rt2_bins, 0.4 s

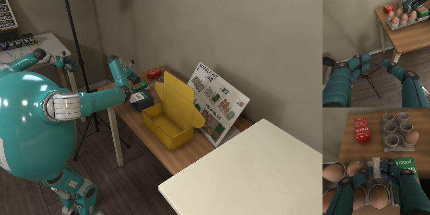R 671 -68 75, 61 -20 -77, -33 -94 -1, 10, tips 0 -12 145, 12 14 146, -12 15 147. L 465 291 139, 71 -33 -62, -56 -80 -21, 26, tips 0 22 145, 12 -21 147, -12 -21 146. Base. Camera -367 -987 916, 64 44 -62, 56 -83 0

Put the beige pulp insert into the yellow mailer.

0 114 131 182 128 127 150 255 128 128 128 128 128 128 128 128 128 128 128 128 128 128 128 203 128 128 128 128 128 128 128 128 128 128 128 128
